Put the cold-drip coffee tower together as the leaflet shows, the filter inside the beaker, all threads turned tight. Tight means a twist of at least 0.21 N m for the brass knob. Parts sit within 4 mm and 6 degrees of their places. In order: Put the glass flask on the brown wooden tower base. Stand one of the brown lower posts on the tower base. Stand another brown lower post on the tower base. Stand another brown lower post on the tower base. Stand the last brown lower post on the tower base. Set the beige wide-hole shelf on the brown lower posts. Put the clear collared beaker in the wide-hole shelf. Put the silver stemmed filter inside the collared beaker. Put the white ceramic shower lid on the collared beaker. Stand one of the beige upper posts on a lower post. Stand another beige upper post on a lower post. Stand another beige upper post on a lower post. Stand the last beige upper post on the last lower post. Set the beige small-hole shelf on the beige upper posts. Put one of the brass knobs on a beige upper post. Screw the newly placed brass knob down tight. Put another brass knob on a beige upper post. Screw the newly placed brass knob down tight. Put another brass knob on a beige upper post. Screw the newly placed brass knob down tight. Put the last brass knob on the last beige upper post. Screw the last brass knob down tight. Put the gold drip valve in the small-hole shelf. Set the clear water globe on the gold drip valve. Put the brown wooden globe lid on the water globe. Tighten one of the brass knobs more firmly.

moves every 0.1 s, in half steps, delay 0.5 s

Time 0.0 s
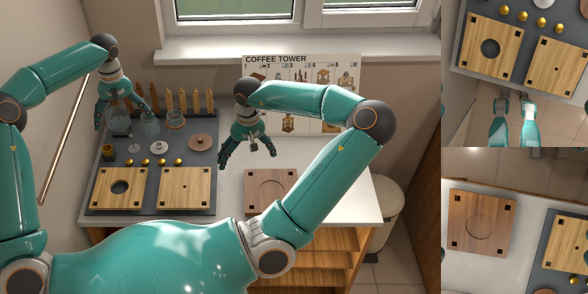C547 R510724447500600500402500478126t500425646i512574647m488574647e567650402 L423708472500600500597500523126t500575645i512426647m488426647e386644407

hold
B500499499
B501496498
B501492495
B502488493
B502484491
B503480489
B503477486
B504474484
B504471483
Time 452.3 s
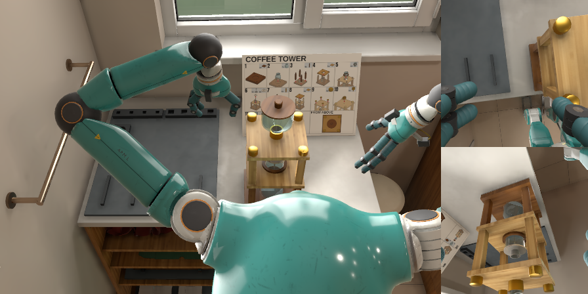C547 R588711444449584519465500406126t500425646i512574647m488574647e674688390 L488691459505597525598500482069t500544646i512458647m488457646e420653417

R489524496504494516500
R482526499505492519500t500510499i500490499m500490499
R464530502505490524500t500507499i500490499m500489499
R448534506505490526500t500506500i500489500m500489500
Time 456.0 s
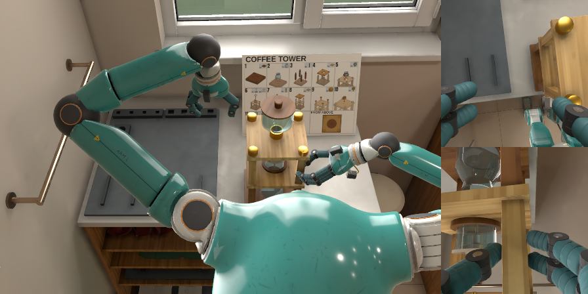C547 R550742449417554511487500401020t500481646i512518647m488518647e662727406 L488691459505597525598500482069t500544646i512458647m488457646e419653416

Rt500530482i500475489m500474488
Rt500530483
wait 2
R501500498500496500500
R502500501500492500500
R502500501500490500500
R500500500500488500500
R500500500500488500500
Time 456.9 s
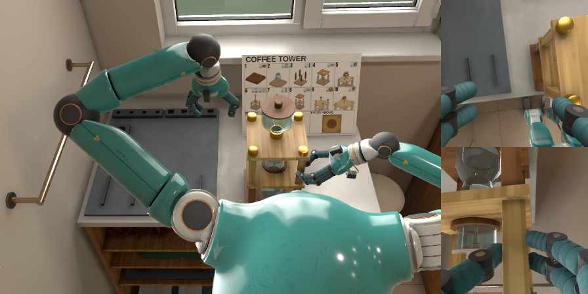C547 R550742449417554511487500401015t500484645i512517646m488517646e662727406 L488691459505597525598500482069t500544646i512458647m488457646e419653416

R500500500500490500500
hold
R501500498
hold
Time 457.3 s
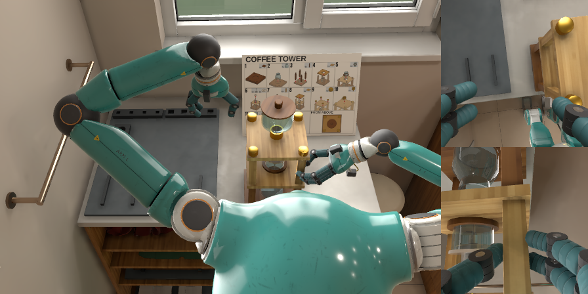C547 R550742449416554506493499400015t500485644i512517646m488517646e661727407 L488691459505597525598500482069t500544646i512458647m488457646e419653416

hold
R501500498501492498500
R500500500501488498500
R500500500502488501500t500529484i500473487
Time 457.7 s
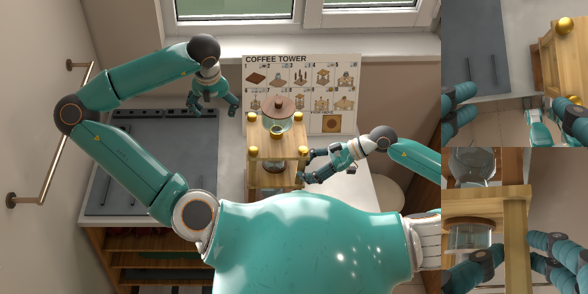C547 R550742449416554502497499400015t500485644i512518646m488517646e660727408 L488691459505597525598500482069t500544646i512458647m488457646e419653416

R500500500502488501500
R500500500500488500500
R500500500500488500500
hold
hold
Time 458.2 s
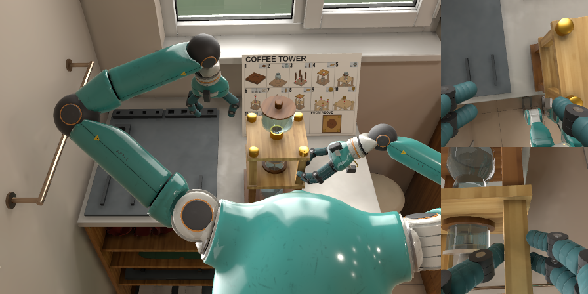C547 R550742449416555498501499400015t500485644i512518647m488517646e659727409 L488691459505597525598500482069t500544646i512458647m488457646e419653416

R499500497503496499500t500527485i500471486m500473487
hold
hold
hold
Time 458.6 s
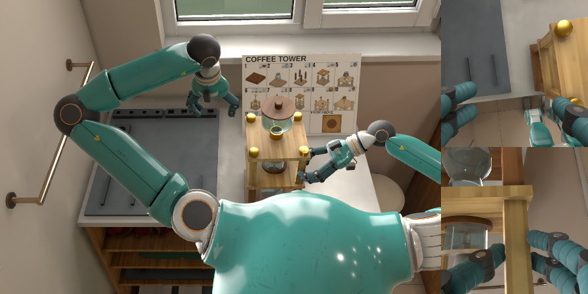C547 R550742449416554492509499400015t500485644i512519647m488517647e657728411 L488691459505597525598500482069t500544646i512458647m488457646e419653416

R501500498500502500500
R499500497500506500500
R499500497502508501500
R499500497502508501500
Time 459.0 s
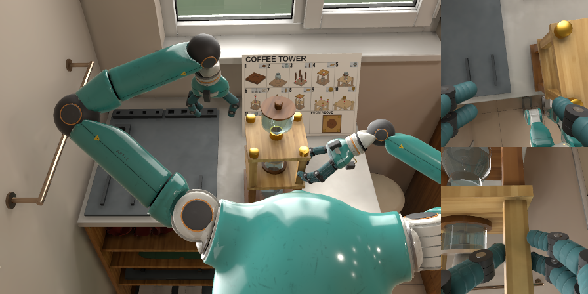C547 R550742449416554492510499400015t500485644i512519647m488517647e657728411 L488691459505597525598500482069t500544646i512458647m488457646e419653416

R499500497500508500500
R501500498501508498500t500521490i500478490m500479491
Rt500508498i500492498m500493498
Rt500499500i500501500m500501500
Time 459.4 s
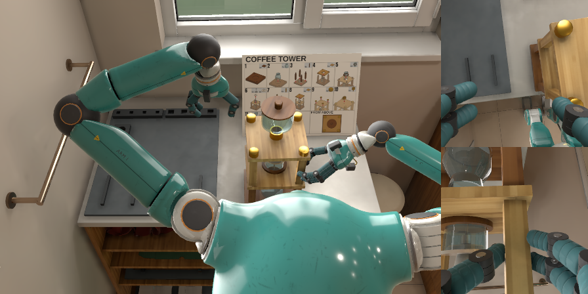C547 R550742449416554495506499400015t500485644i512519647m488517647e658728410 L488691459505597525598500482069t500544646i512458647m488457646e419653416

Rt500499499i500503500m500502500
Rt500498499i500504500m500503500
Rt500497500i500504500m500504500
Rt500492501i500506500m500507500
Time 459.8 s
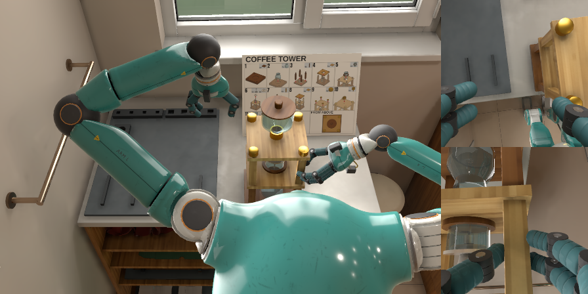C547 R550742449416554501499499400016t500485644i512518646m488517647e659727409 L488691459505597525598500482069t500544646i512458647m488457646e419653416

Rt500491501i500504500
Rt500494501
hold
hold
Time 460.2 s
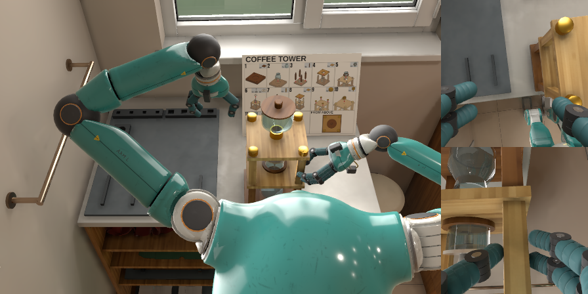C547 R550742449416555500499500400022t500481644i512522647m488519647e660727408 L488691459505597525598500482069t500544646i512458647m488457646e419653416

hold
R498498499501502503500t500502499i500498499m500497499
R496498500t500510497i500492498m500492498
R496500500t500505500i500495500m500495500
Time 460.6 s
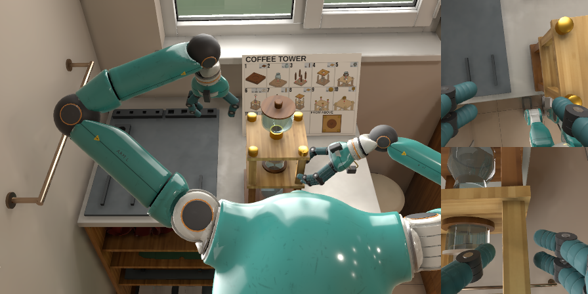C547 R550742449416554500499500400036t500473645i512526647m488526647e660727409 L488691459505597525598500482069t500544646i512458647m488457646e419653416

Ri500496501m500496501
Rt500501502i500497501m500497501
Rt500503501i500495500m500495500
Rt500504500i500494500m500494500
Rt500505500i500498500m500495500
Rt500504499i500497499m500497499
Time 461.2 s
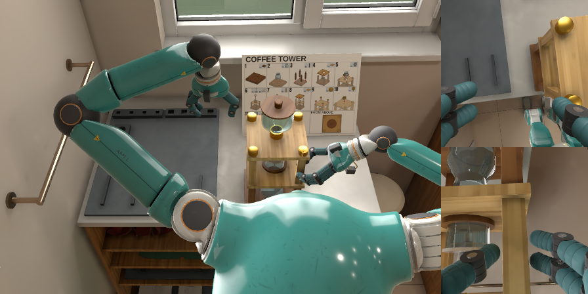C547 R550742449416553501499500400024t500479644i512521646m488521646e659728408 L488691459505597525598500482069t500544646i512458647m488457646e419653416

Rt500516493i500487495m500489495
Rt500527486i500478490m500479490
Rt500532481i500474487m500475487
R502500501500494500500t500531482m500475488
